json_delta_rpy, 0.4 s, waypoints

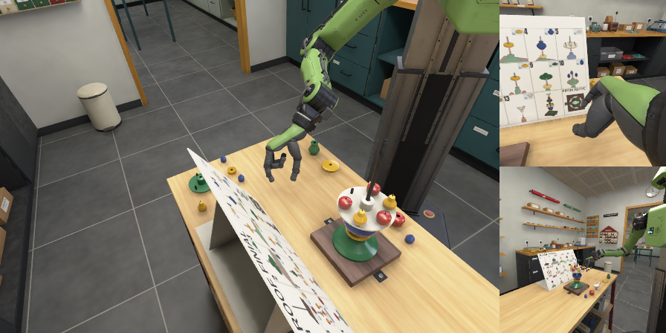R 458 -411 876, 50 15 -85, 32 -95 1, 25, tips 15 19 124, 15 75 125, 6 43 74, -10 40 66. Camera 975 -286 1403, -68 -28 -67, -31 95 -8

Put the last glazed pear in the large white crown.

{"arm": {"position": {"x": 4.5, "y": -154.8, "z": -38.0}, "rotation": {"roll": 3.7, "pitch": -8.7, "yaw": -12.0}, "thumb": {"thumb_x": 0.1, "thumb_y": -0.3, "thumb_z": 0.0}, "index": {"index_x": -0.9, "index_y": -0.5, "index_z": 0.0}, "middle": {"middle_x": -0.1, "middle_y": 0.2, "middle_z": -0.6}, "ring": {"ring_x": 0.0, "ring_y": 0.1, "ring_z": -0.8}}}
